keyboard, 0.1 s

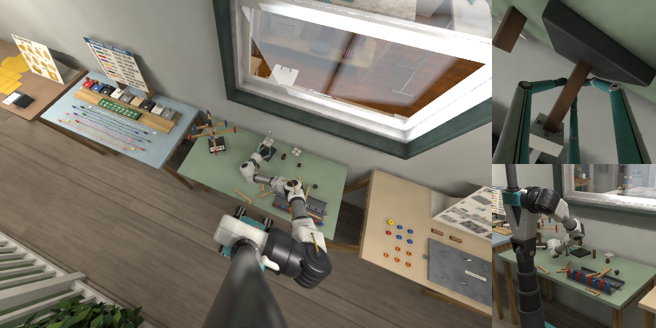R 163 1113 617, 55 26 79, -82 0 57, 22, tips 0 -22 200, 13 8 200, -14 8 200. Base. Camera 1180, 0 92 38, 100 0 0

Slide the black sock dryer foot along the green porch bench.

> f1 x7 index -1 -1 0 middle 1 0 0
